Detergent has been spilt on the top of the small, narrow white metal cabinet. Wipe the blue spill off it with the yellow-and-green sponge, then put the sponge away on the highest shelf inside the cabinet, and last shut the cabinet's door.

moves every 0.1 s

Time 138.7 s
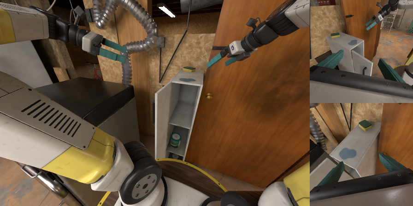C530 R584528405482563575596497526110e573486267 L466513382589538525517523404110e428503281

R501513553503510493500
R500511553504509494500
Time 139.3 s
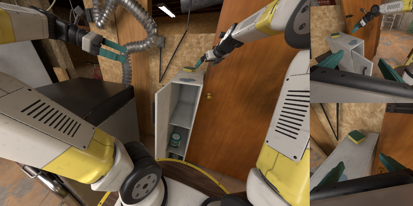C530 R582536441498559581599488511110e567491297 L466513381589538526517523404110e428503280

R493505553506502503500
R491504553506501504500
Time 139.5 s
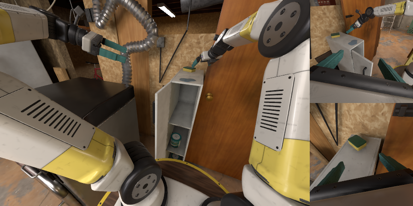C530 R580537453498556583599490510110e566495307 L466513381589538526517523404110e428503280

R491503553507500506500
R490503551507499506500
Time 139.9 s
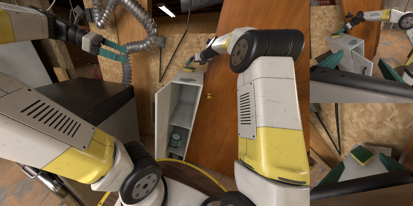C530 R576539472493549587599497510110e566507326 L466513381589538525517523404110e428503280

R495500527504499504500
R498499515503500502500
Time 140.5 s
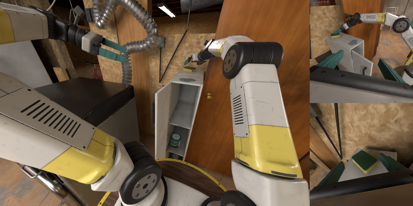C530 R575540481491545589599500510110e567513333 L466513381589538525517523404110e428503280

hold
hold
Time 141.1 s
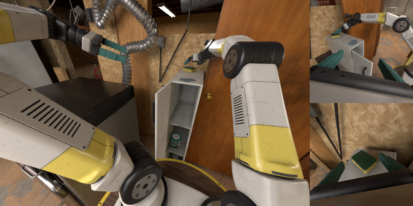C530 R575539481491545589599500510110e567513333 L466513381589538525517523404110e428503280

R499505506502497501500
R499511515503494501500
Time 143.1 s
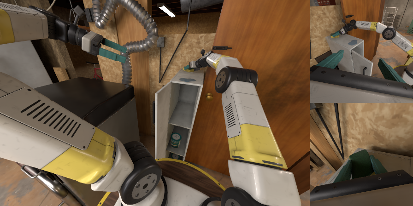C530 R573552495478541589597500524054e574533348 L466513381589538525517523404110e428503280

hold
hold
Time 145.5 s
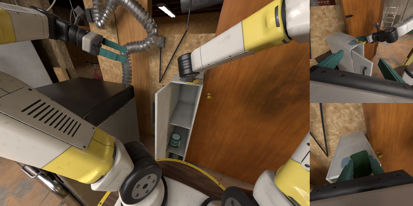C530 R557546408543539582589500454046e568487281 L466513382589538525517523404110e428503281

R493509477497508501500
R496508486
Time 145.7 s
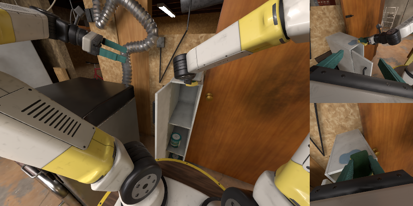C530 R555548404546540579586499450046e567487281 L466513382589538525517523404110e429503281

R498504494
hold
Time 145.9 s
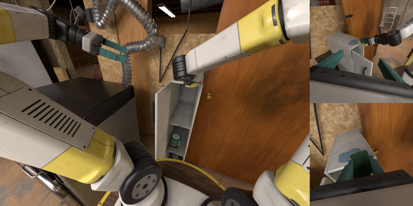C530 R555549403546540579586500450046e567487281 L466513382589538525517523404110e428503281

hold
hold
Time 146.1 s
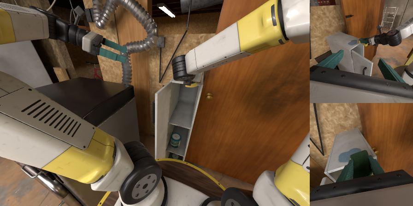C530 R555549403546541579586500449046e567487281 L466513382589538525517523404110e428503281

hold
hold
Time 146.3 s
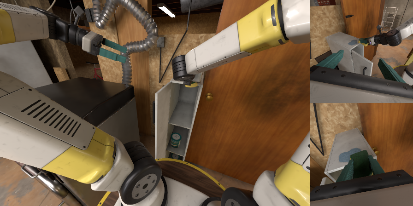C530 R555549403546541579586500449046e567487281 L466513382589538525517523404110e428503281

hold
R502505506500501501500
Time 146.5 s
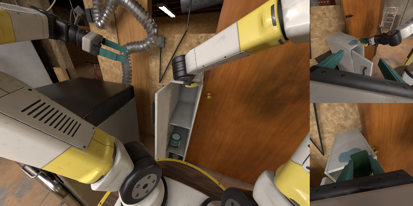C530 R555549404546541579586500449046e567487281 L466513382589538525517523404110e428503281

R503510512
R506508516
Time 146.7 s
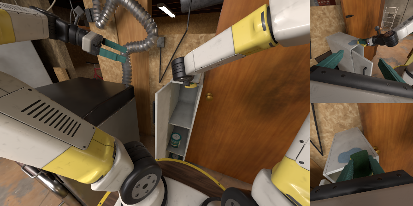C530 R555552407547541578586500449046e567488285 L466513382589538525517523404110e428503281

R507504515
R508502515
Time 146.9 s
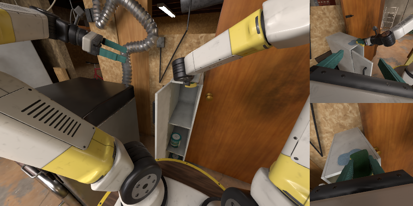C530 R557552411547541578586500449046e568488289 L466513382589538525517523404110e429503281

R508502516
R509501517
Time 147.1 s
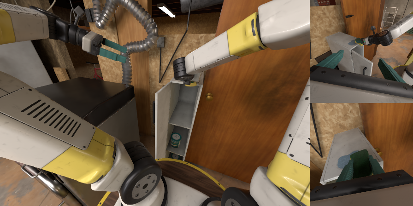C530 R558552414547541578586500449046e568489292 L466513382589538525517523404110e429503281

R509501517
R509501517
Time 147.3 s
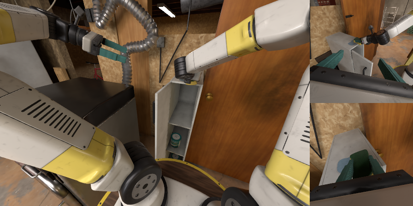C530 R560552419547541578586500449046e569490294 L466513382589538525517523404110e429503281

R509502516
R509502516
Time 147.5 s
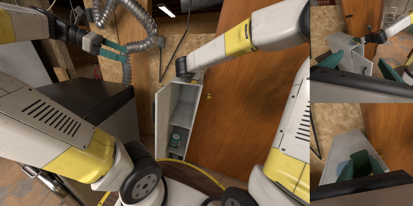C530 R562552423547541578586500449046e569491297 L466513382589538525517523404110e429503281

R509501516
R508501515
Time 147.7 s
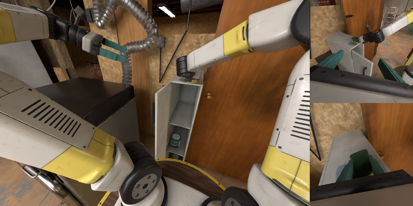C530 R563552425547541578586500449046e570492300 L466513382589538525517523404110e429503281

R507501514
R507501513
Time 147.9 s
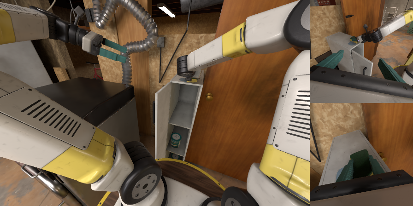C530 R564552429547541578586500449046e570493302 L466513382589538525517523404110e429503281

R507502512
R507502512
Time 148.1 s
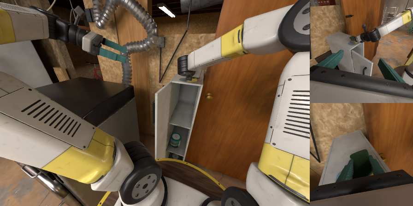C530 R566552432547541578586500449046e571494304 L466513382589538525517523404110e429503281

R507501512
R507501512
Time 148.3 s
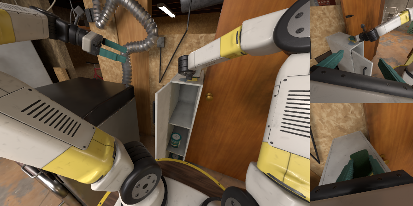C530 R567552435547541578586500449046e571495306 L466513382589538525517523404110e428503281

R507500511
R504492506
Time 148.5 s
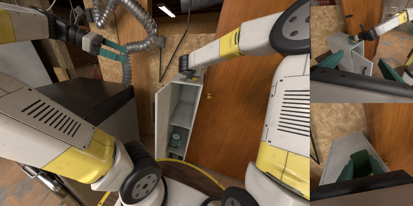C530 R568552438547541578586500449046e571496308 L466513382589538525517523404110e428503281

R499486498
R487486481
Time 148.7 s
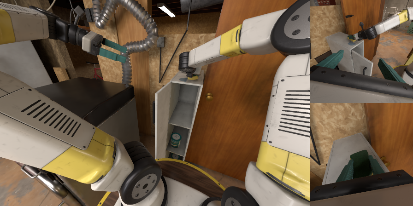C530 R567549436547541578586500449046e571496307 L466513381589538525517523404110e428503280

R476492464
R470496456
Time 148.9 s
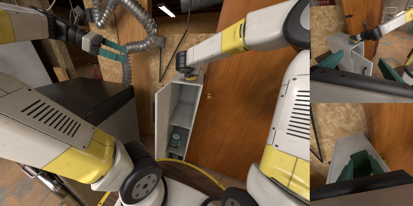C530 R561548428546541579586500449046e570493302 L466513381589538525517523404110e428503280

R468498455
R469499457 L501499499
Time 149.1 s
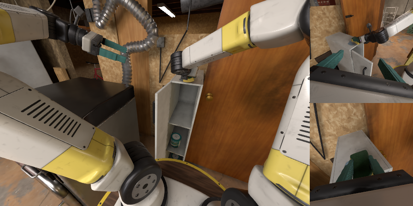C530 R555547421546541579586500449046e567491296 L466513381589538525517523404110e428503281

R473501461
R483508475
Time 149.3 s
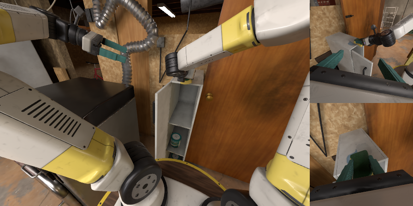C530 R548548411546541579586500449046e566489292 L466513382589538525517523404110e429503281

R493513491
R501512505
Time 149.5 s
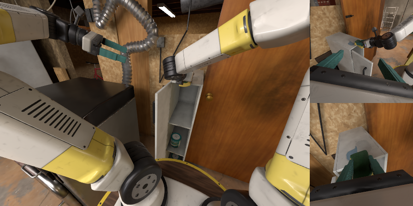C530 R547551411547541579586500449046e565489292 L466513382589538525517523404110e429503281

R506507513
R508503515
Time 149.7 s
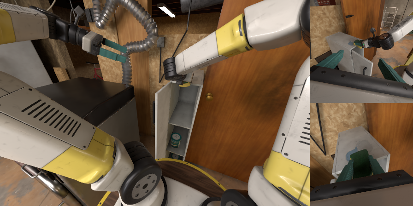C530 R548552414547541578586500449046e565490295 L466513382589538525517523404110e429503281

R509501516
R509501517e506506515
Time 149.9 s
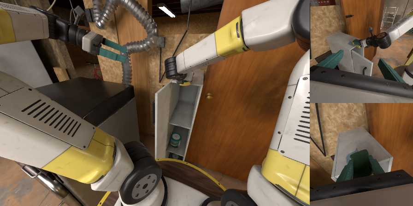C530 R550552418547541578586500449046e566491297 L466513382589538525517523404110e429503281

R509502517
R509502517
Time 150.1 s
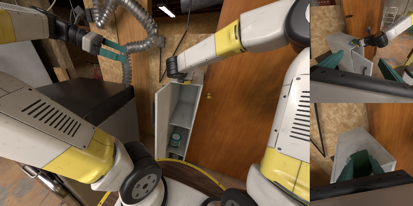C530 R552552422547541578586500449046e567492300 L466513382589538525517523404110e429503281

R509502517
R509501517
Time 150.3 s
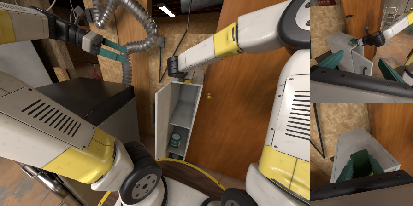C530 R553552425547541578586500449046e567493303 L466513382589538525517523404110e429503281

R508501516
R508501515
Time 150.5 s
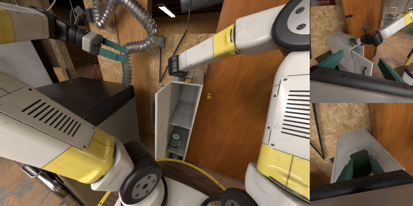C530 R555552429547541578586500449046e568494305 L466513382589538525517523404110e429503281

R508501515
R508501514
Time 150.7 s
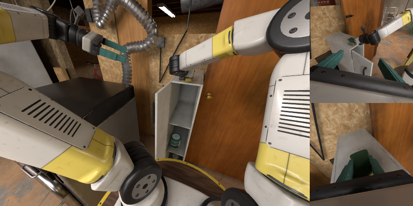C530 R556552432547541578586500449046e568495308 L466513382589538525517523404110e429503281

R507502513
R507501512
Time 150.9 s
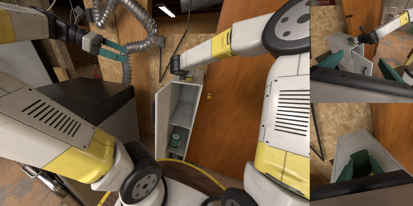C530 R557552435547541578586500449046e569496310 L466513382589538525517523404110e429503281

R507501512
R507501512
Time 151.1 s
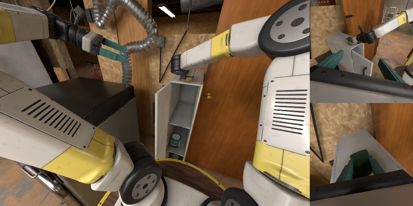C530 R559552438547541578586500449046e569497312 L466513382589538525517523404110e429503281

R506500512
R505494509
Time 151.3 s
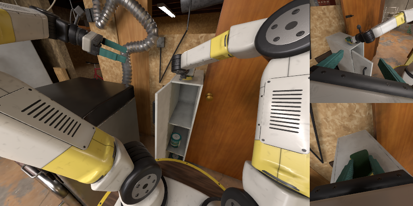C530 R559552440547541578586500449046e569498313 L466513382589538525517523404110e429503281

R502489502
R490487485
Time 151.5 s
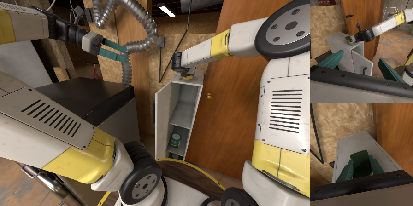C530 R559550440547541578586500448046e569499313 L466513381589538525517523404110e428503280

R477489467
R470494457
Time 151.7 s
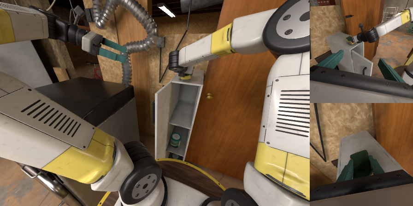C530 R555548435546541578586500449046e568496309 L466513381589538525517523404110e428503280

R470498456
R470499458
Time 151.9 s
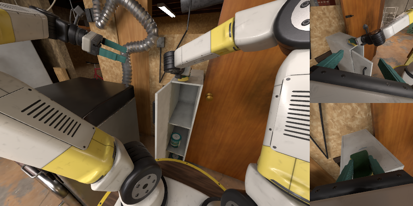C530 R546548423546541579586500449046e566493303 L466513381589538525517523404110e428503281

R473499461
R480499470
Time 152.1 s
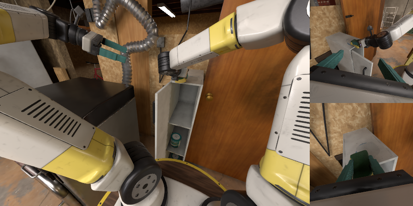C530 R541547415546541579586501449046e564491299 L466513382589538525517523404110e429503281

R486500479
R493500489
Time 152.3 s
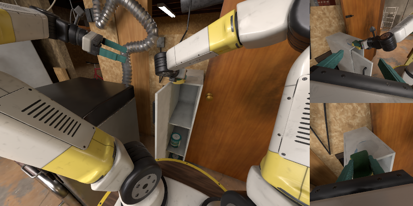C530 R538548412546541579586500449046e563490297 L466513382589538525517523404110e429503281

hold
hold
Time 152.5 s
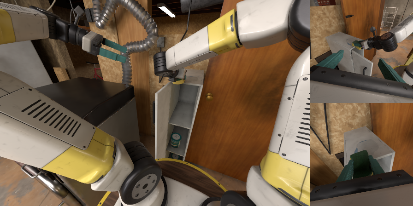C530 R538548412547541578586500449046e563490297 L466513382589538525517523404110e429503281

hold
hold
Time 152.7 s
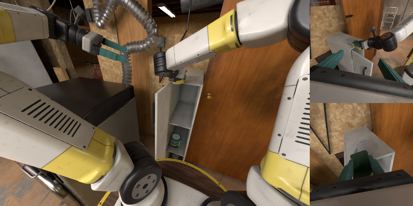C530 R538548412547541578586500449046e563490297 L466513382589538525517523404110e429503281

R501499498
hold
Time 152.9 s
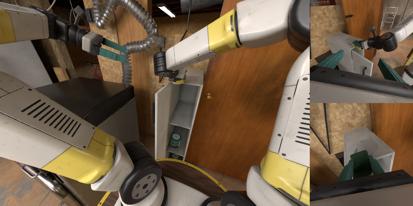C530 R538548412547541578586500449046e563490297 L466513382589538525517523404110e429503281

R501503500
R501510504
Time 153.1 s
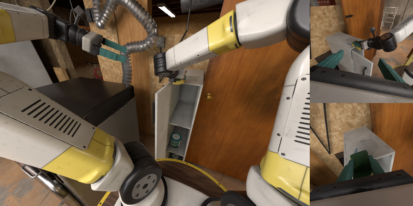C530 R538548412547541578586500449046e563491298 L466513382589538525517523404110e429503281

R502514508
R504510512500499499500
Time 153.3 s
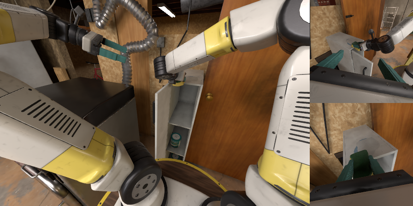C530 R538552415547541578586500449046e562492300 L466513382589538525517523404110e429503281

R507504514
R508502515
